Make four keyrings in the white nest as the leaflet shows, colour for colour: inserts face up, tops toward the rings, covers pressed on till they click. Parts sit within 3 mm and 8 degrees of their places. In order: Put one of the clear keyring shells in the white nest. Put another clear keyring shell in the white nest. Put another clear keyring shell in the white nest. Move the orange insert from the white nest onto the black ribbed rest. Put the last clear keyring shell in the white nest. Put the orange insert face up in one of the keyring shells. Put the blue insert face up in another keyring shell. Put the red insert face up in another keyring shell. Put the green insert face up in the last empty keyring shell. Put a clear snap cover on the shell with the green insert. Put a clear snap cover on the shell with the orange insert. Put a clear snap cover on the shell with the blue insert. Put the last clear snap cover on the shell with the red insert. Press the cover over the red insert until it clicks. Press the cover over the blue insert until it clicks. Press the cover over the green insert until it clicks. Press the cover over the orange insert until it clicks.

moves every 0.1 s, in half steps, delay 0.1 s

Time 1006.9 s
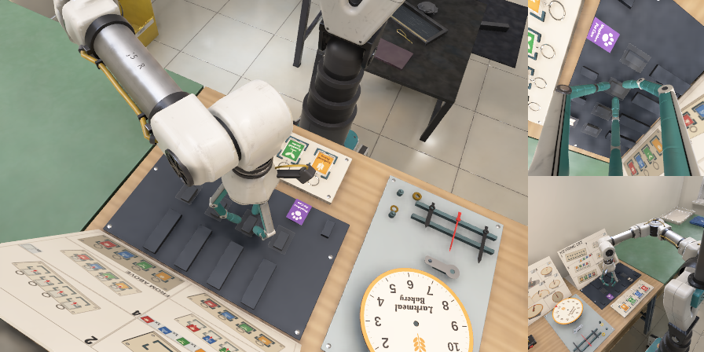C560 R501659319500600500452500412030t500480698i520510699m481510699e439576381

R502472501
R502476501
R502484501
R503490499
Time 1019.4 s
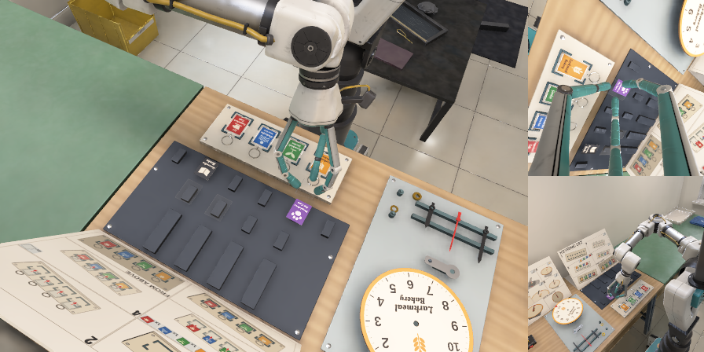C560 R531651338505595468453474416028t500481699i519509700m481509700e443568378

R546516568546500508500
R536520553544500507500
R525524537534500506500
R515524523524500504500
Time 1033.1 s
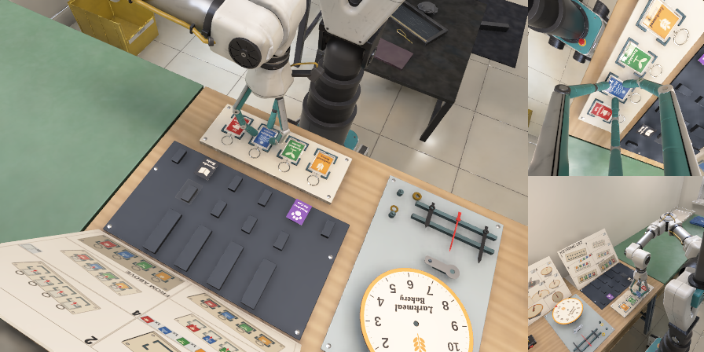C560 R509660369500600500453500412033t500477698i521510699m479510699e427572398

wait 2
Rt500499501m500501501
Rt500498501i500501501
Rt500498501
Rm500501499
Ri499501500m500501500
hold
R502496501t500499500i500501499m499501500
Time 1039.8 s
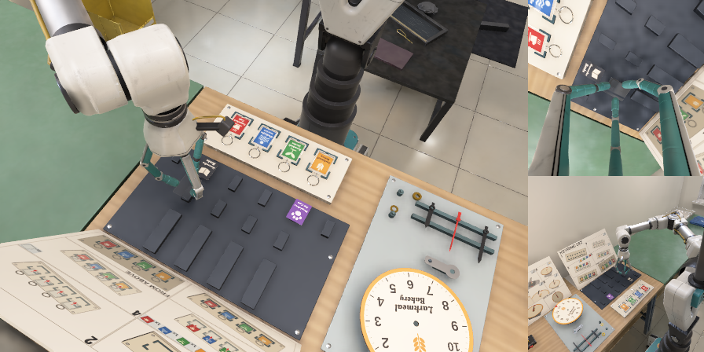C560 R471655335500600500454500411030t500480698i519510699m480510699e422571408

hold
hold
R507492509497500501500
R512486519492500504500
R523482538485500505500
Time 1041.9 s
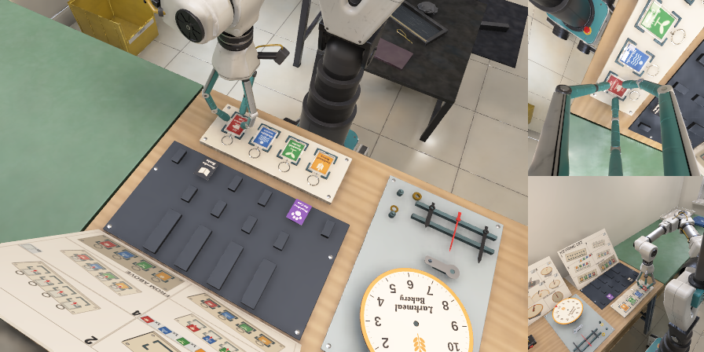C560 R493658377500600500454500411029t500480698i519509699m480510699e418571419

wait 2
R503502499
R503508499
R503510499
R502508501
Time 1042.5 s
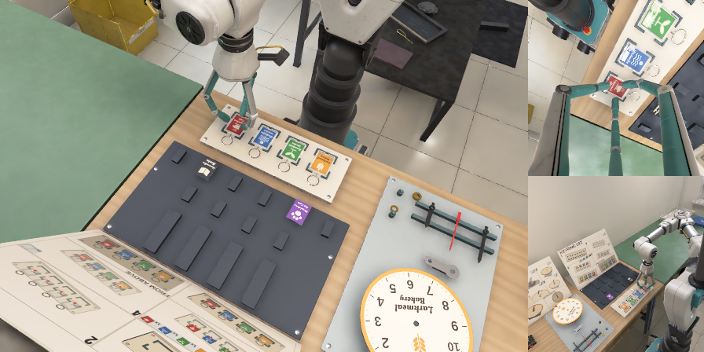C560 R493659377500600500454500411029t500480698i519509699m480510699e418572419

R502506501
R502504501
hold
hold
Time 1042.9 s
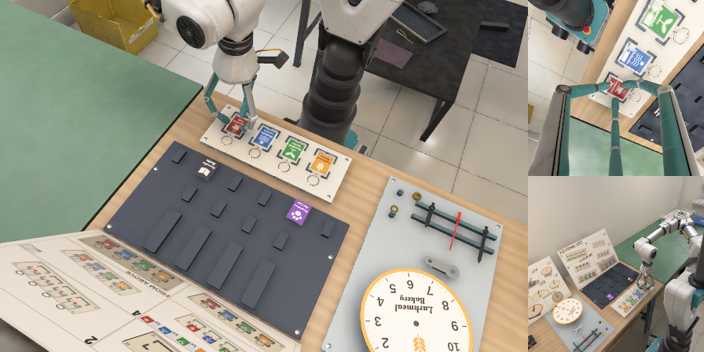C560 R493660377500600500454500411029t500480698i519509699m480510699e418572419

hold
Rt500497500i503502500m497502500
Rt500498500i502501500m498501500
hold
Rt500496500i503502500m497502500
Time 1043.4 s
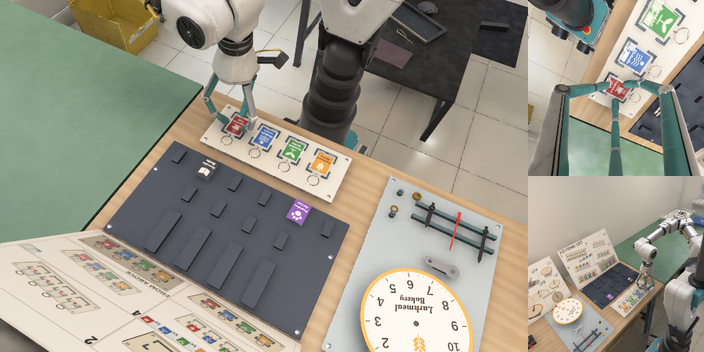C560 R493660377500600500454500411033t500478698i521510699m478511699e418572419

Rt500496501m498502501
Rt500496501i502502501
hold
hold
Ri500501500
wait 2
R503490499
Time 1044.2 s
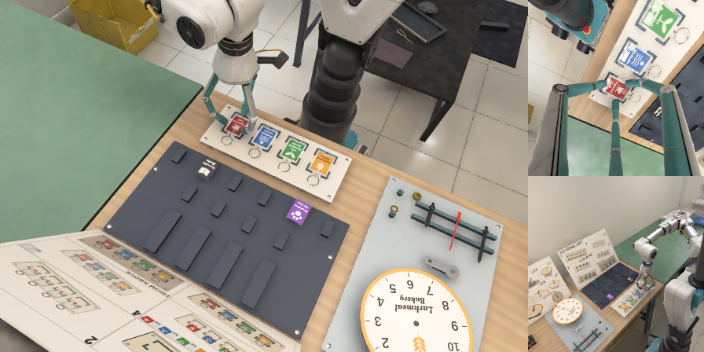C560 R493660377500600500454500411041t500474699i523513700m476513699e418572419

R501482498
R501484496
hold
R503498499
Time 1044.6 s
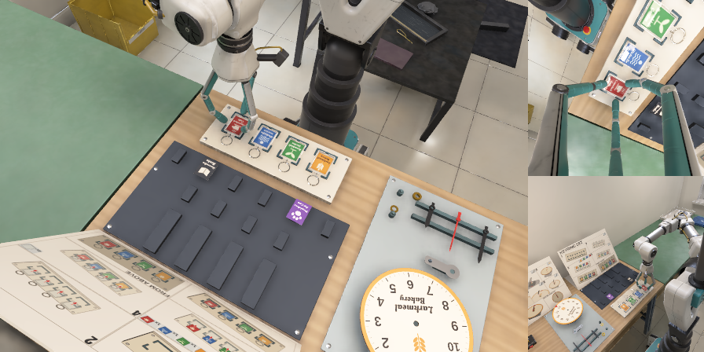C560 R493658376500600500454500411041t500474699i523513700m476513699e418571419

hold
hold
Rt500502501i498499501m502500501
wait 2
Rt500502501i497498500m503498500
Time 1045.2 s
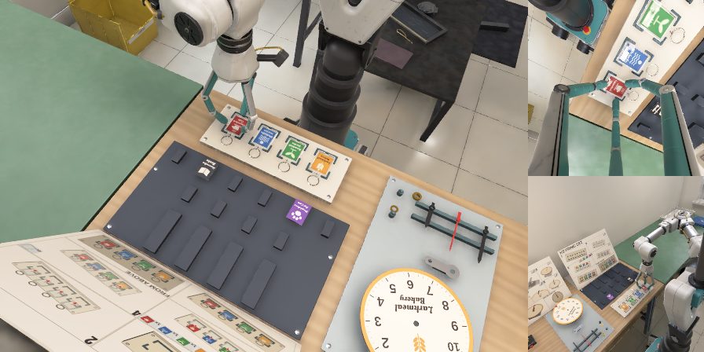C560 R493658376500600500454500411037t500476700i522513701m478513700e418571419

Ri497498500m503498500
Rt500502501i497498500m503498500
Rt500504500i496498500m503498500
Ri496498499m503498499
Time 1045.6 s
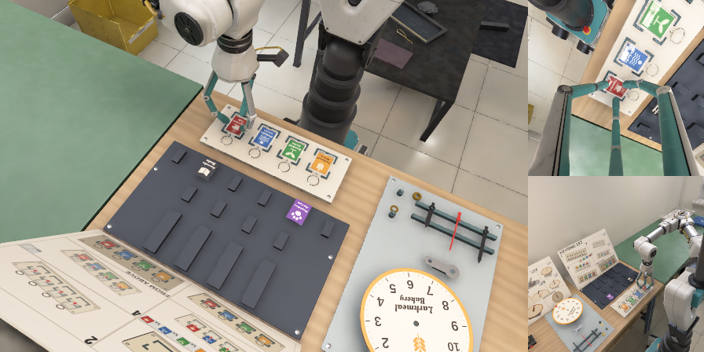C560 R493658376500600500454500411030t500478701i518510701m482510700e418571419

Rt500505499i496498499m503498499
Rt500504499i496498499m503498499
Rt500504499m503499500
Rt500503500i497498500
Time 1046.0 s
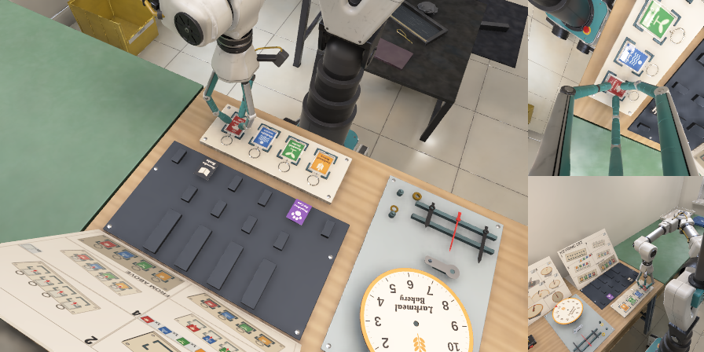C560 R493658376500600500454500411020t500484700i513508700m485508699e418571419

Rt500503500i497498500m502499500
Rt500503500i497498500m503498500
R502500501t500504499i497498499
R502506501t500504499i496498499m503498500
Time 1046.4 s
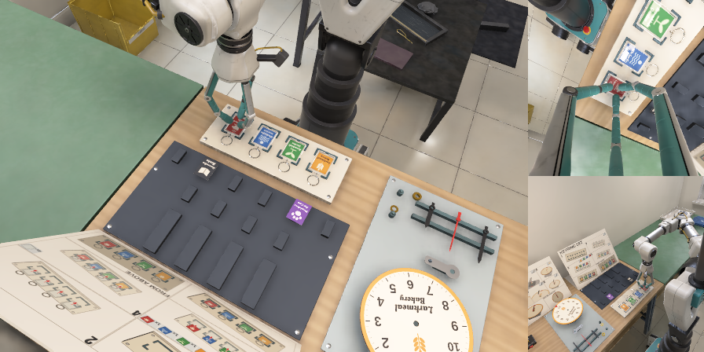C560 R493658376500600500454500411012t500488700i510506699m488507699e418571419

R502512501t500504499m503498499
R502514501t500503500i497498500m503498500
R504514501t500503500i497498500m503498500
R504516501t500503500i497498500m503498500
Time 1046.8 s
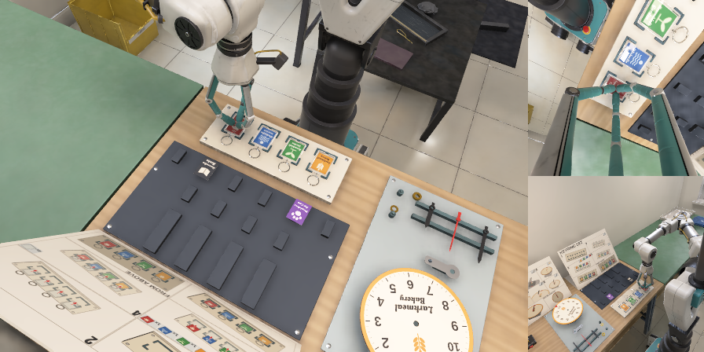C560 R493660376500600500454500411003t500492699i506503699m492505699e417572419

R502520501t500502500i497498499m503498499
R503520499t500501500i497498499m501499500
R501520498i498499499m501499500
hold
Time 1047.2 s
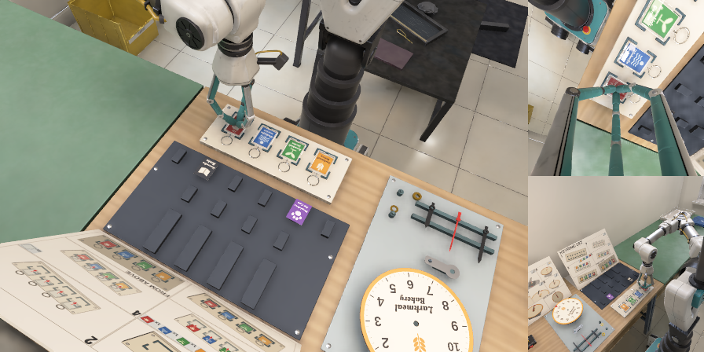C560 R493661377500600500454500411000t500493698i504503698m493504698e417573419

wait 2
R501510498
R503500499
R510486495498500499500
R521474488e507482488
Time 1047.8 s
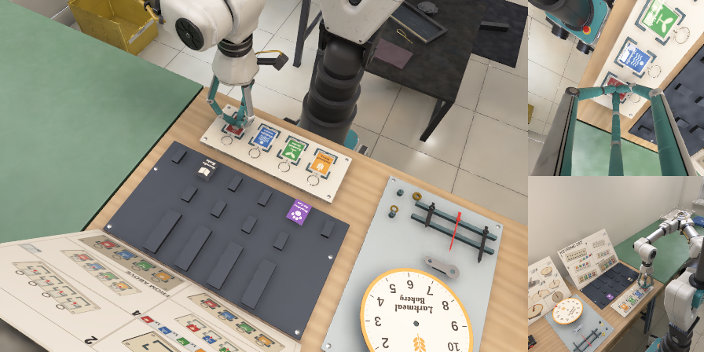C560 R493660376500600501454500411001t500493699i505503698m493503699e418573418

R544470480e521478454
R563476472e528480429
R569492467e536492417
R565504468
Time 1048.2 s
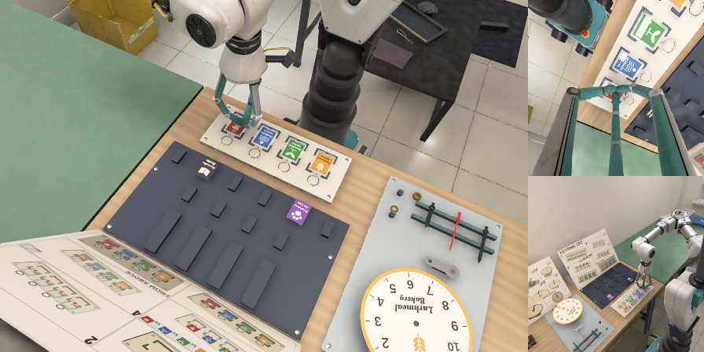C560 R500657373500600500454500411001t500493699i505503698m493504699e422570407

R549514475
R535518485
R520520492
R510518497
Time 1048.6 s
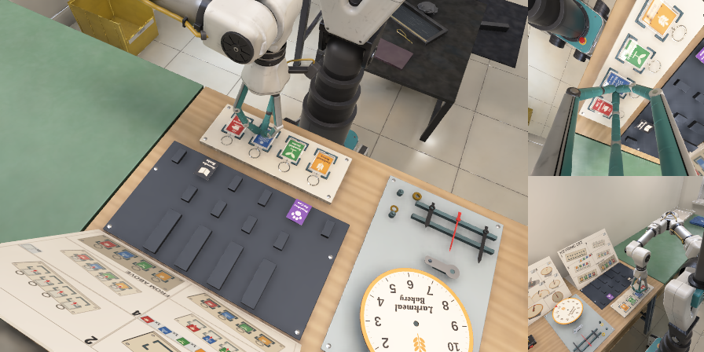C560 R508659369500600500454500411001t500493699i505503698m493504699e426571399

R504518499
R502516501500500500500
R503520499
R503520499
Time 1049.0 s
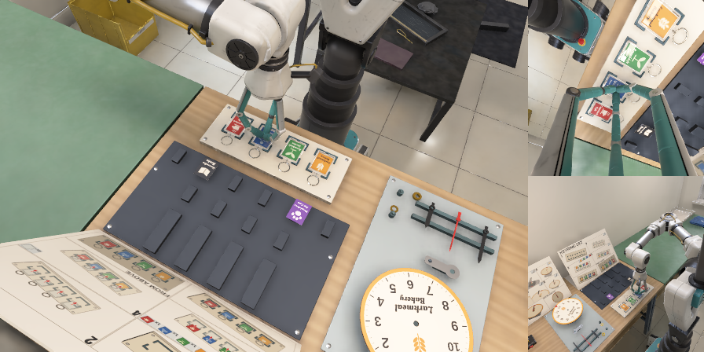C560 R508661369500600500454500411000t500494698i505504698m493504698e427572398

hold
Ri499499500
hold
hold
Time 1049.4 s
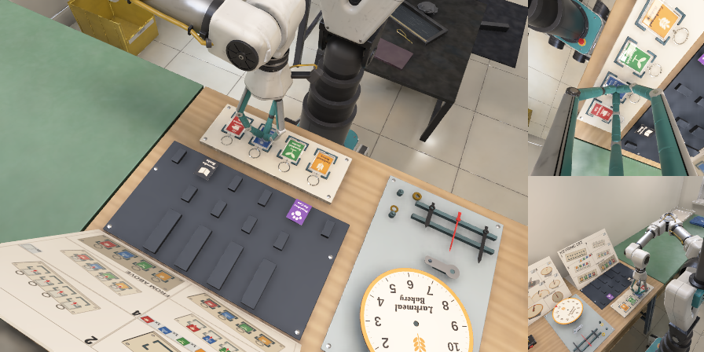C560 R508661369500600500454500411000t500494698i505504698m493504698e427572398

R503510499
R503500499
R510486495
R523474489
R544470480
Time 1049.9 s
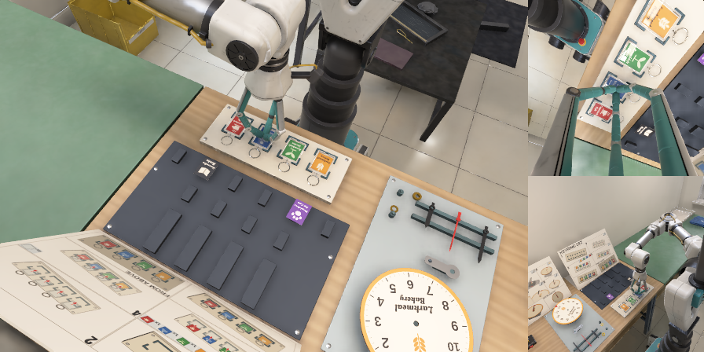C560 R509660368500600500454500411001t500493699i505504698m493504699e428571397

R561476471e542482443
R567492467
R565504468
R551514478
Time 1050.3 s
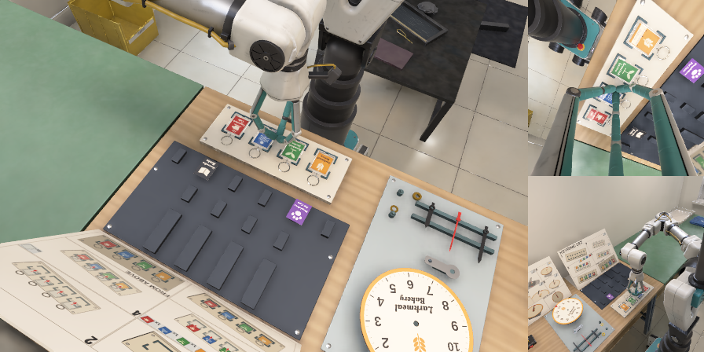C560 R518657363500600500454500411001t500493699i505504698m493504699e435569386

R535520485
R520520492
R510518497
R504516499
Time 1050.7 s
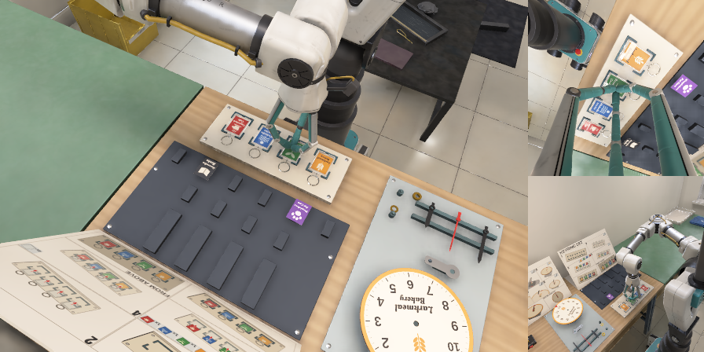C560 R523660361500600500454500411001t500493699i505504698m493504699e439571382

R502518501
R502520501
R503520499
R503520499i499499500
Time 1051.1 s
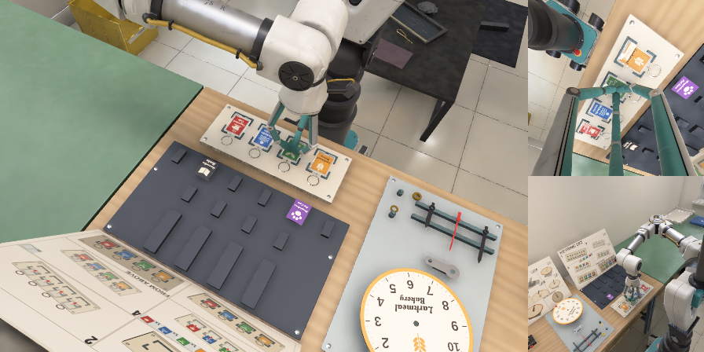C560 R523661361500600500454500411000t500494698i505504698m494504698e439572382

hold
hold
R503510499
R504500499
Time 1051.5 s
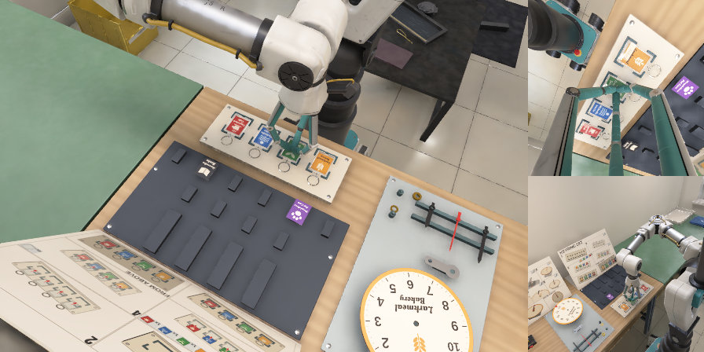C560 R523661361500600500454500411000t500494698i505504698m494504698e439572381

R512486496
R523474489
R544470480
R561476471e550484456
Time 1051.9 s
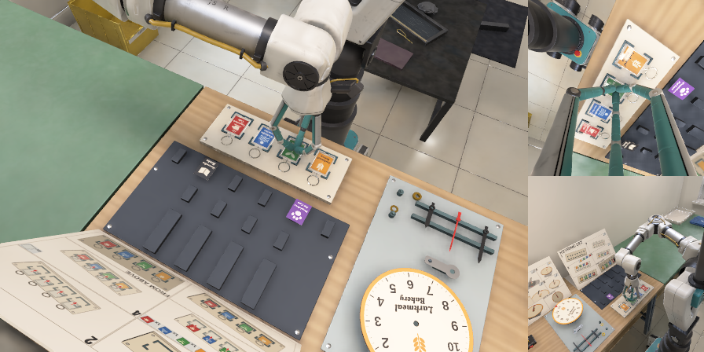C560 R526658359500600500454500411001t500493699i505504699m493504699e442571379

R567492469
R564504470
R549514477
R533520484
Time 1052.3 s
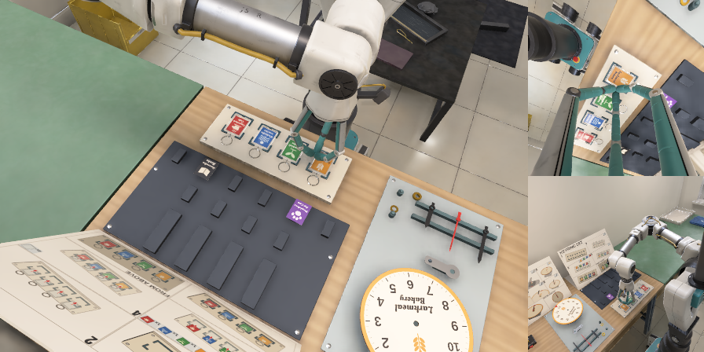C560 R536658354500600500454500411001t500493699i505504699m493504699e451570371

R520520492
R510518497
R504518499
R502518501
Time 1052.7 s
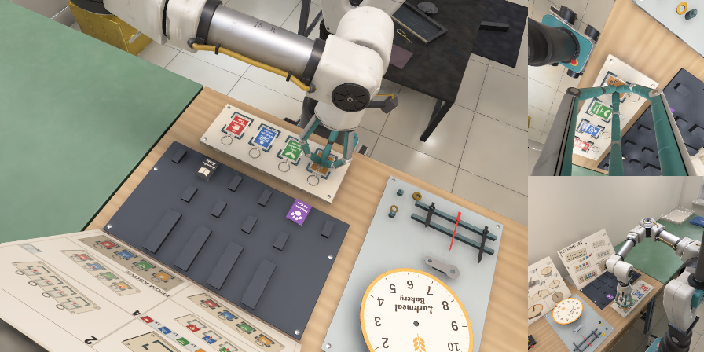C560 R538660353500600500454500411001t500494699i505504699m493504699e453572369

R502520501
R502520501
hold
hold
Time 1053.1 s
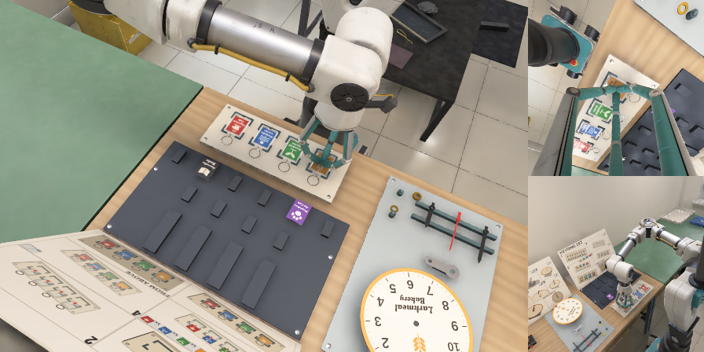C560 R538661353500600500454500411001t500494698i505504698m493504698e453572369

R503520499
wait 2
R503510499
R503502499
R503492499
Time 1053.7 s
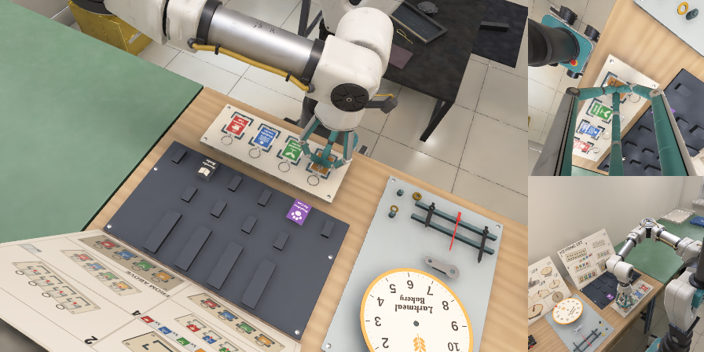C560 R538661353500600500454500411001t500494698i505504698m493504698e453572369

R502482501
R502482501
hold
hold
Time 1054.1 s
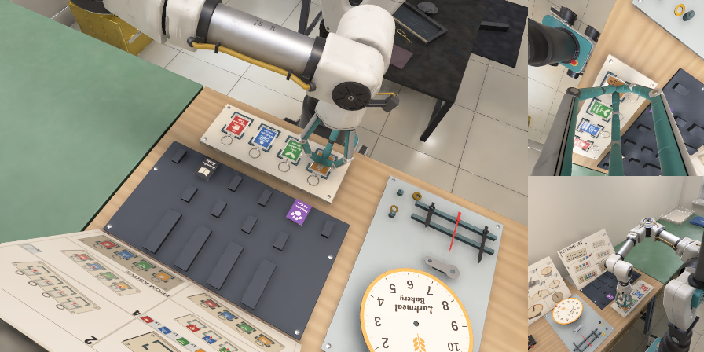C560 R538659353500600500454500411001t500493699i505504699m493504699e453571369

hold
hold
R502476501498500499500t500493500i507503501m495503501
R499454497494500500500t500487500i512506501m490506501
R495428490484500496500t500483501i515508501m486509501
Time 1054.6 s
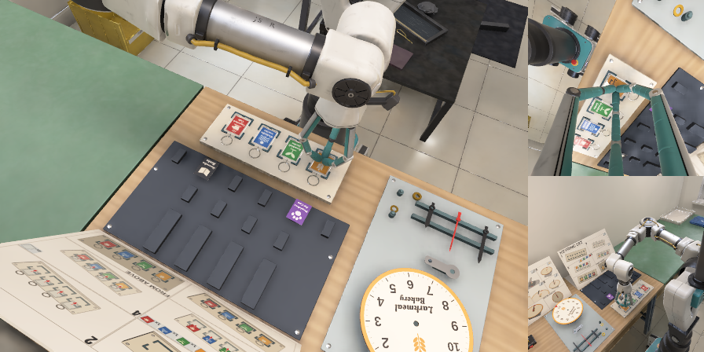C560 R538657353500600500454500411008t500489699i508505699m491505699e452569370

R488416481472500494500t500483500i515509500m485509500
R480410472458500491500t500484500i515509500m485509500e453438555
R474412465448500490500t500484500i515509500m485509500
R474424465446500489500
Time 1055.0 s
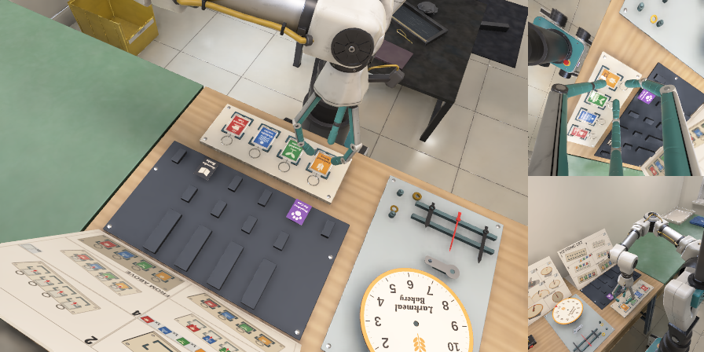C560 R536643348504598483453486413053t500467700i528516700m472516700e446560377

R478440467450500491500
R484458473460500492500
R488472479470500495500
R494482487480500497500
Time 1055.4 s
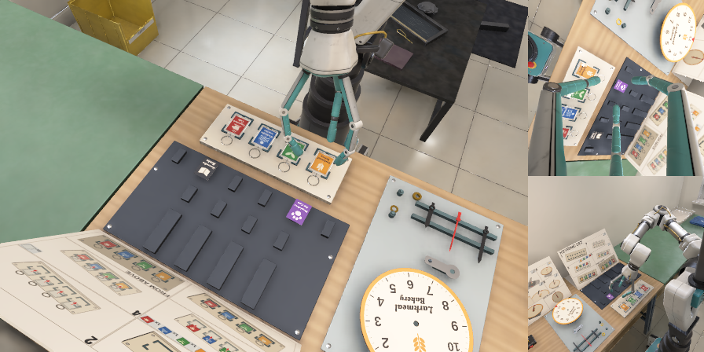C560 R532633341509590457452466419069t500459700i535521700m465521700e439556386

hold
hold
hold
R503498499
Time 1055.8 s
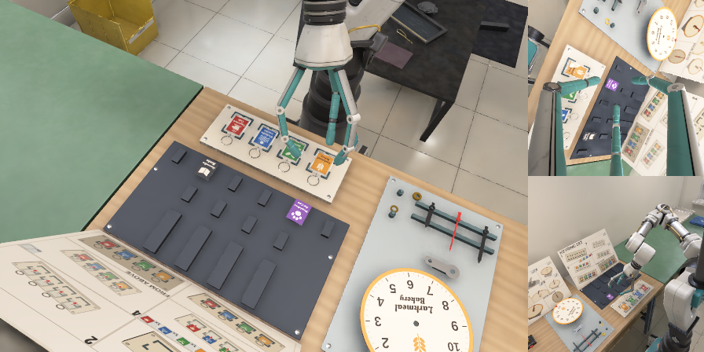C560 R531631339510587451452461421069t500459700i535521700m465521700e438555387

hold
hold
hold
hold
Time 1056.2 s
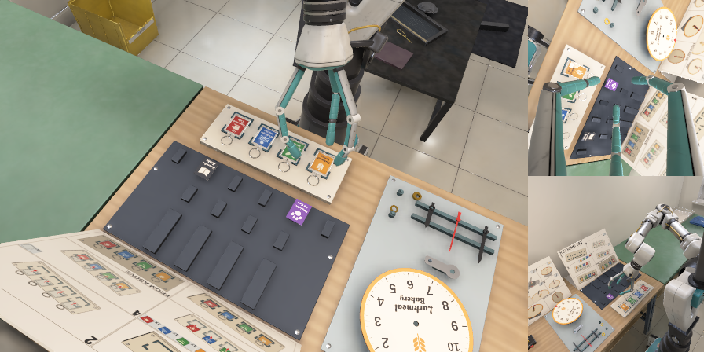C560 R531631339510587451452461421069t500459700i535521700m465521700e438555387

hold
hold
hold
hold
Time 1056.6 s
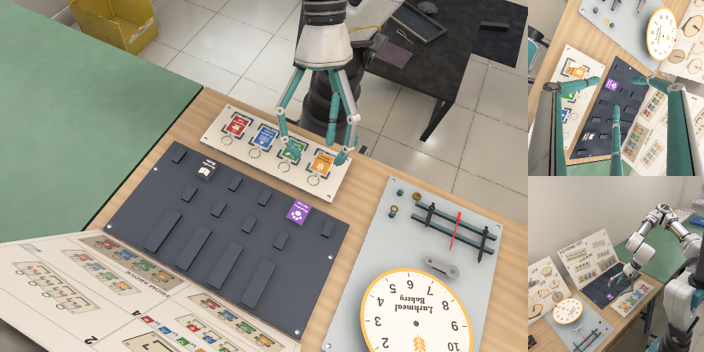C560 R531631339510587451452461421069t500459700i535521700m465521700e438555387

done
